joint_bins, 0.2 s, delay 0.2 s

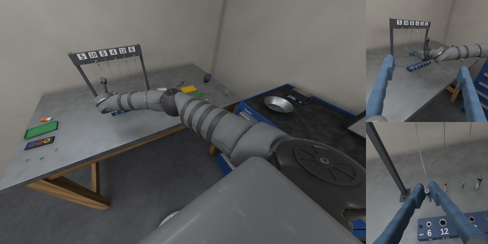R joints 81 -1 -98 46 32 -60 -75, 872 -2 131, 93 -8 -36, -8 -100 0, 8. L joints 14 40 26 117 -102 85 -57, 513 317 323, 61 -79 -9, -79 -61 0, 124. Camera 87 -42 566, 58 -36 -73, -53 -85 0

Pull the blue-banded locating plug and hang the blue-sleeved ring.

123 122 118 94 132 186 90 1 128 128 128 128 128 128 128 255
